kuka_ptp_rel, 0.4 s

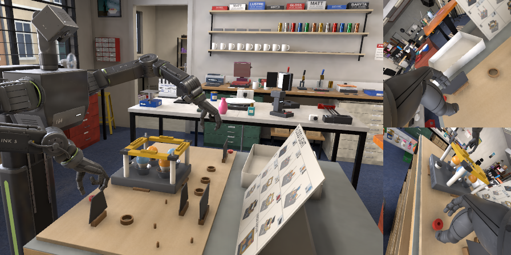R joints 102 89 -121 134 79 -39 -5, 371 -246 53, 0 0 -100, 64 77 0, 42, tips 13 12 104, 20 67 106, 5 66 105, -8 34 55, -17 33 49. L joints 114 40 -124 85 81 -47 51, 647 232 156, 0 1 -100, -100 1 0, 42, tips 12 -12 104, 20 -67 106, 6 -67 105, -8 -34 55, -18 -33 50. Torso joints 734. Base. Camera 860 -964 476, -23 94 -26, 97 25 3

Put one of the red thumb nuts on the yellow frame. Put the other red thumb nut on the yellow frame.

R: PTP_REL {A1 -0.01, A2 0.09, A3 0.02, A4 0.06, A5 -0.01, A6 -0.03, A7 -0.03}
L: PTP_REL {A1 -10.96, A2 -3.97, A3 6.71, A4 -25.52, A5 13.16, A6 2.19, A7 -25.05}
